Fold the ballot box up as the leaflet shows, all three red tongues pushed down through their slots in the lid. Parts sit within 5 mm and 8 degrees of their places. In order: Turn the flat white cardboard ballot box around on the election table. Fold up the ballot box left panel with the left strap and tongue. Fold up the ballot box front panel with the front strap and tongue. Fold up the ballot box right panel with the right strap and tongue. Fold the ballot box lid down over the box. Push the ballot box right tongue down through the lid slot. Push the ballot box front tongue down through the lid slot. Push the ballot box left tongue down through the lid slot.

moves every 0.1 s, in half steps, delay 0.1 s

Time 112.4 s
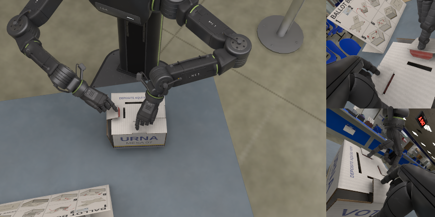C563 R471828418532595493583469455051t512496604i513582606m505537563r492533555l482533550e390806486 L504827406496599510542492591052t512505605i513417605m506463562r492466555l482467550e584783454

R522498503 L500508504
Ri500501499
hold
Li501506501
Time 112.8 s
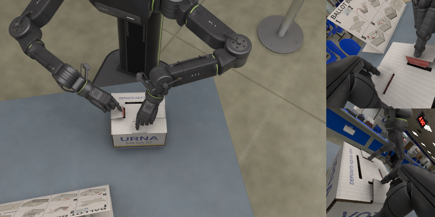C563 R474827418532595493583469455051t512496604i513582605m505537563r492533555l482533550e391806485 L503827406496599510542492590052t513505605i512418606m506463562r492466555l482467550e584783454

hold
Ri500501500
hold
R502500502
R502502502 Li501505501
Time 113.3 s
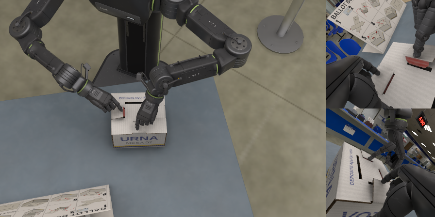C563 R474827418532595493583469455052t512496604i513583605m505537563r492533555l482533550e391806485 L504827406496599510542492591052t512505605i513418605m506463562r492466555l482467550e584783454

R500502502500500502500
hold
R498502502
R498502500500500502500
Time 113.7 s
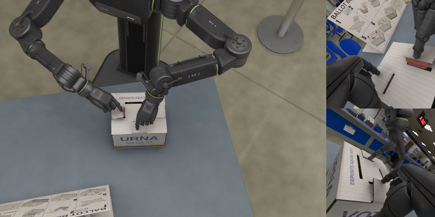C563 R474828418531595493584469455052t512496604i513583605m505537563r492533555l482533550e392806485 L504827406496599510542492591052t512505605i513417605m506463562r492466555l482467550e584783454

R498504500
R500502500500500502500 Li500505501
R502504502
hold
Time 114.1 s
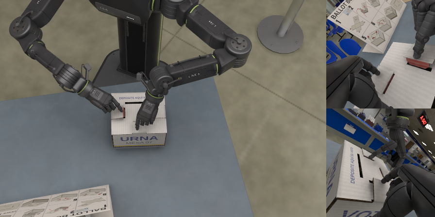C563 R474828418530595493584470455052t512496604i513583605m505537563r492533555l482533550e392806484 L504827406496599510542492591052t512505605i513417605m506463562r492466555l482467550e584783454

R504504502
R506504502
R508506502i499500501
R508506502
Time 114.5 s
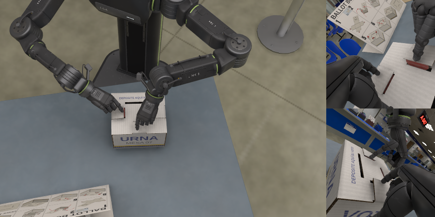C563 R475829418530595493584470455052t512496604i513584605m505537563r492533555l482533550e392807484 L503827407496599510542492591052t512505605i512417605m506463562r492466555l482467550e584783454

R506508502
R504510502i500499500
R504512502 Li501504501
R502514502
